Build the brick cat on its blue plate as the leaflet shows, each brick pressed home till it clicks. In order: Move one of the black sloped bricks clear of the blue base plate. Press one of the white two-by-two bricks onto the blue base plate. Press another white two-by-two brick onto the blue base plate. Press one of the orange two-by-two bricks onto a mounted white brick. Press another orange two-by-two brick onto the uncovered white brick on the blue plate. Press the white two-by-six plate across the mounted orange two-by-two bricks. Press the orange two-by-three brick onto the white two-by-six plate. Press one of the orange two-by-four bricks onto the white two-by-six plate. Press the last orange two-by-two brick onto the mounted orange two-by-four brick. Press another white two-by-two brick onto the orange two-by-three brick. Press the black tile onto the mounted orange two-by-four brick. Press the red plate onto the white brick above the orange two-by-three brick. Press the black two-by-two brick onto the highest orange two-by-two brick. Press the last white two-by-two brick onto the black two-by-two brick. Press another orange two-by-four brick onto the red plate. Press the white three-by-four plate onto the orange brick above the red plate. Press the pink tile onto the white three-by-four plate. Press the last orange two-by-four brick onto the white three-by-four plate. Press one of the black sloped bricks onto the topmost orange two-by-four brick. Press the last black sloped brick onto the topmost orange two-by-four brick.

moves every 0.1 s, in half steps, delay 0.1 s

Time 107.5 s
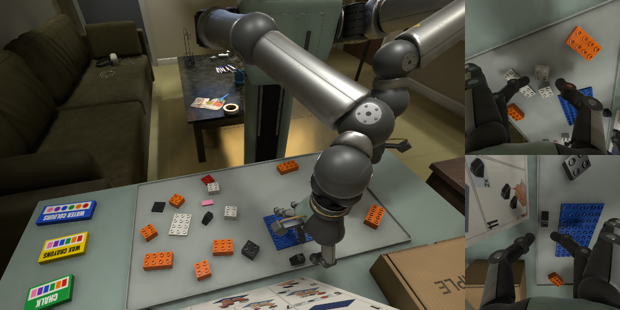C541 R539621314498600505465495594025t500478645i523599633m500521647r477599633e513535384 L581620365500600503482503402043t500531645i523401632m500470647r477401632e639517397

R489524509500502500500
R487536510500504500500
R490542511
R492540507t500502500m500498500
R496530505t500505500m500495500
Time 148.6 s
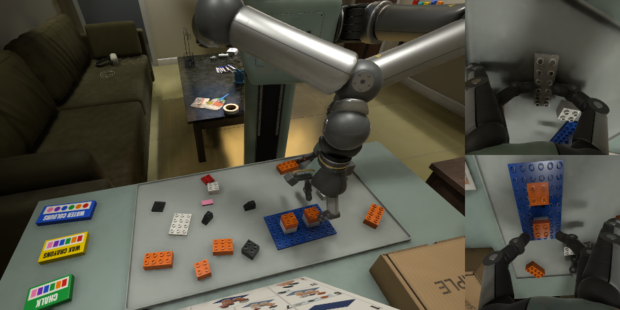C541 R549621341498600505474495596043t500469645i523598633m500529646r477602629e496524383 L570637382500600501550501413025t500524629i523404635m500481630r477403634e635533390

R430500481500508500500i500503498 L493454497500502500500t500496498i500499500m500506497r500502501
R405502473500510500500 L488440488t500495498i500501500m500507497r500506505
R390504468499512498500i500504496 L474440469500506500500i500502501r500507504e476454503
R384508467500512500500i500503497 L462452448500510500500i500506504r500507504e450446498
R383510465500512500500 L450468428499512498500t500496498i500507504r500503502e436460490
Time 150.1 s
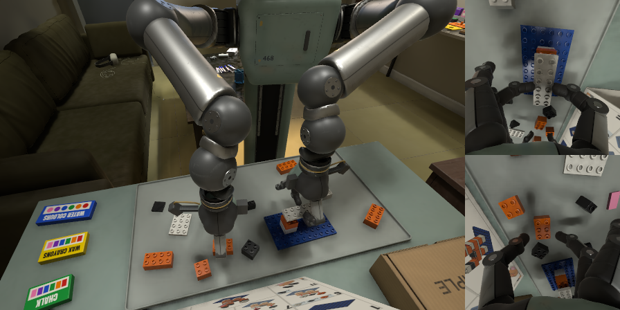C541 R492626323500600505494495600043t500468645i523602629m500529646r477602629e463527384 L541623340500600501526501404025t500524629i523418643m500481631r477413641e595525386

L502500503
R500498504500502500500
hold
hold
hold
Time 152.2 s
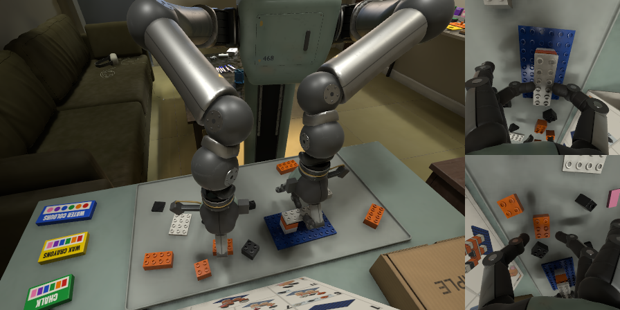C541 R493625324500600506495494600043t500468645i523602629m500529646r477602629e463527384 L541625340501600501526501403024t500524629i523418643m500482631r477413641e595527385

L502504503
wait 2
L502508503t500496499i500497498r500494496
L502510503i500494496r500493495
L502512503i500492495r500492494
L502516503i500493496
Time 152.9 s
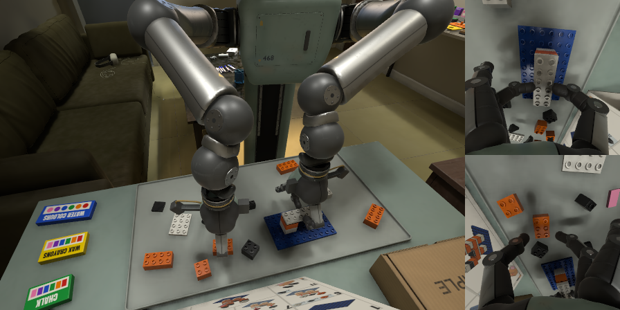C541 R493625324500600505495495600043t500468645i523602629m500529646r477602629e463527384 L541626340500600501526501403025t500524629i523416642m500481630r477409639e595528385

L502518503i500495497r500495496
L503522505
R500500500 L503524505
L503522505i500498499
L503520505
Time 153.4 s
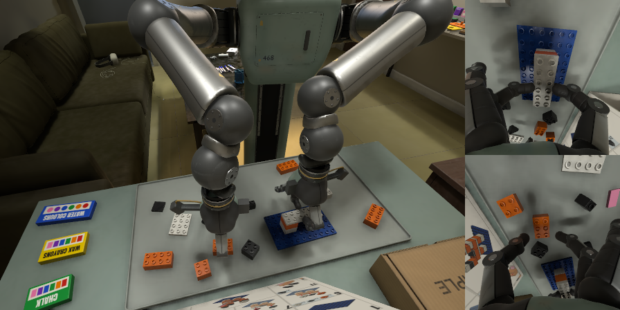C541 R493625324500600505495495600043t500468645i523602629m500529646r477602629e463527384 L541627340500600501526500403025t500524628i523409638m500481628r477407637e595528385

hold
hold
R501506502 L502512503
R501514502 L502506503t500497500m500505501r500497498
R500526500 L502500503t500499500m500502500r500499499
R500530500t500502500m500499500 L502496503t500501500m500500499r500501500
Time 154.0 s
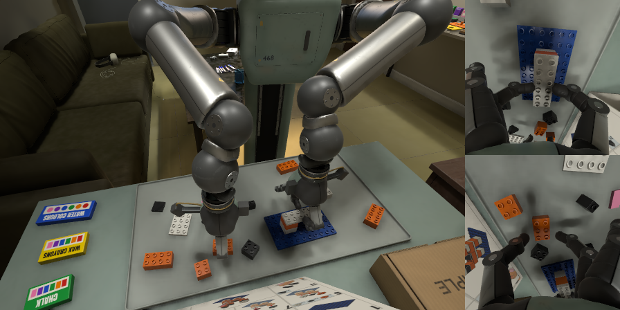C541 R493628324500600506495494600043t500468645i523602629m500529646r477602629e463528384 L541627340500600501526501403025t500524628i523407637m500481629r477406636e595528385

R499526503t500505500m500496500 Lm500499499r500501501
R499518503498500501500 L502496503t500502499
Rt500505500m500496500 Lt500502500m500498500
R502500503t500505500m500496500 L502494503t500504500m500496500
Rt500505500m500496500 L501484502t500505501i500497498m500492501r500497498
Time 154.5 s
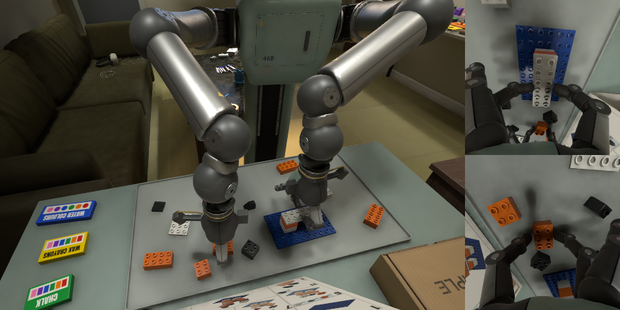C541 R492634323500600505495495600034t500473645i523602629m500525646r477602629e463531383 L541626340501600501526501403028t500526628i523407637m500480628r477406637e595528385

Rt500505500m500496500 L501474502i500494495m500491502r500494495
Rt500505500m500496500 L502470503i500493494m500491502
Rt500502499m500496499 L502472503m500493501r500493494
Rt500506498i500496503m500490497r500498502 L501482502i500493494
Rt500510496i500494505m500484494r500494505 Lm500498500r500496497
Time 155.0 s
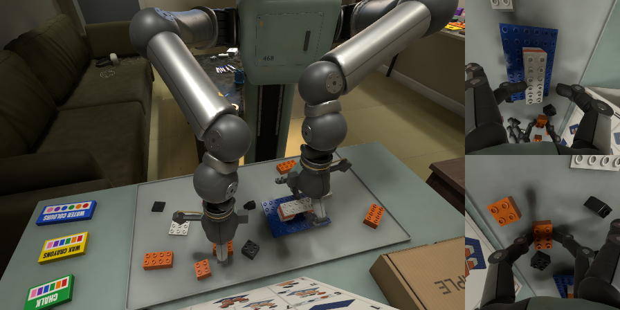C541 R493634323500600505495495600028t500477645i523602629m500523647r477602629e463531383 L541620340500600501526501403044t500530628i523403634m500468631r477402633e595525386

Ri500494505r500492506 Li500496496m500501500r500496496
Rt500511497i500494505m500484495r500493506 Li500498498r500497497
Rt500511497i500494505r500494505 L502498503m500503500
Ri500493505r500493505 Lm500503500
Ri500493504 Lm500503500
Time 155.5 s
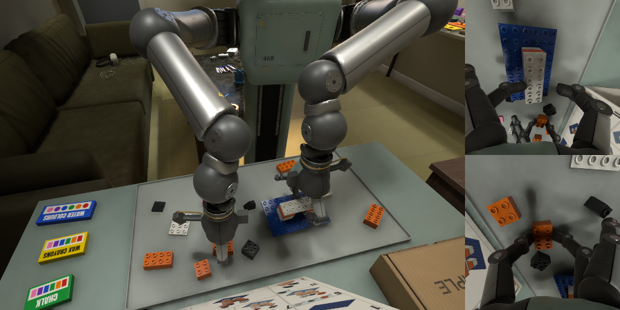C541 R493634323500600505495495600026t500478645i523594636m500522646r477594637e463532383 L541620340501600501526501403044t500530629i523398629m500469631r477398629e595524386

Ri500493504r500496502 Lt500500501
Ri500493504 Lt500506508m500494507
Ri500493504 Lt500521516m500478515
Ri500493504 Lt500536516m500466515
Lt500535510m500464508
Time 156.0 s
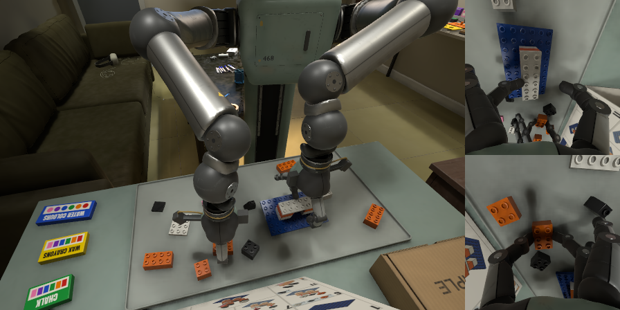C541 R493634324500600505495495600026t500478645i523584642m500522646r477584643e463532383 L541620340501600501526501403066t500541640i523398629m500457642r477397629e595524386

hold
Lt500515498m500488499
hold
hold
R505484504 L521500504501494502500t500497499m500504500
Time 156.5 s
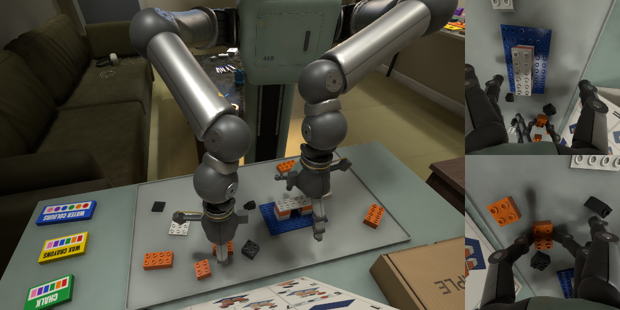C541 R493634323500600505495495600026t500478645i523580645m500522646r477584643e463532383 L541620340501600501526501403126t500573645i523398629m500426646r477397629e595524386

R513470506500498500500 L547502504503484501500t500493500m500507500
R536454513500494500500 L581504507503472501500t500490500m500510500
R561446524500492500500 L606508509501462502500t500489500m500510500e593504503
R586450530500488500500e542466500 L623510510501456502500t500491500m500511500e607506511
R602458537501486502500e556472497 L626508511502456503500t500493500m500511500e605510516
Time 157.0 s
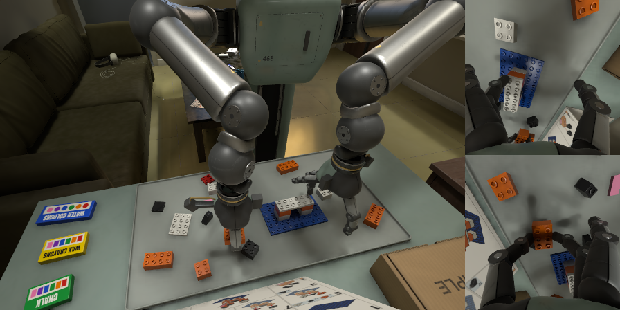C541 R500625326500600505492495600026t500478645i523580645m500522646r477584643e464526384 L557621341500600502544502410111t500565645i523398629m500436647r477397629e611525386

R607466538501486502500e562482495 L621508511502456503500t500494500m500511500
R607474538500484500500 L613508509503458501500t500494500m500511500
R601486535500486500500 L586506507503468501500t500494500m500512500
R584496531500488500500 L554504505500480500500t500493499m500512500
R553506522500492500500 L525500503500490500500t500492499m500512500
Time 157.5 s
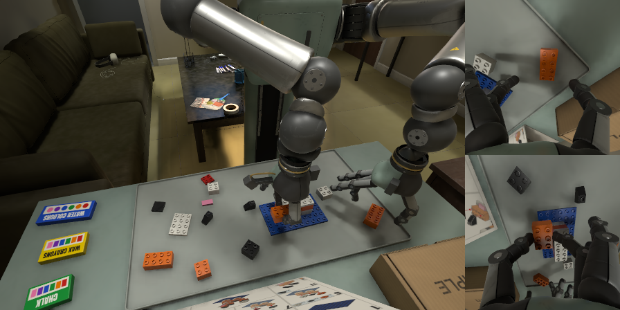C541 R531617336498600505477495597026t500478645i523580645m500522646r477584643e480520383 L589624343496600503576506435083t500555645i523398629m500455647r477397629e637527392

R526508512501496497500 Lt500491500m500512500
R508506505 L497498502t500491500m500511500
Lt500491500m500505500
Lt500491500m500504500
Lt500491500
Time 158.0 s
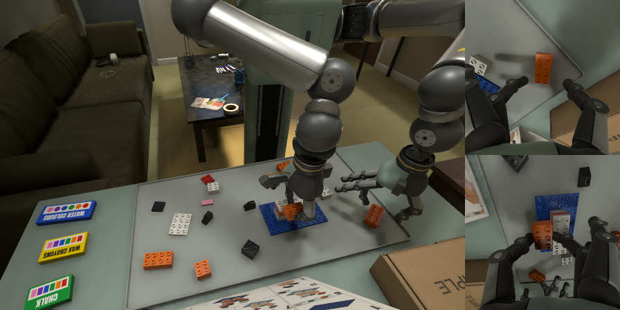C541 R536619338499600505474495596026t500478645i523580645m500522646r477584643e485522383 L591624343496600504578506437057t500543645i523398629m500468647r477397629e640528393

Lt500490500
Lt500498500m500504500r500501501
R497498502 L497498502t500495499i500503503m500510498r500504503
R494498501 L496498500t500498500i500499500m500499500r500500501
Lm500499500
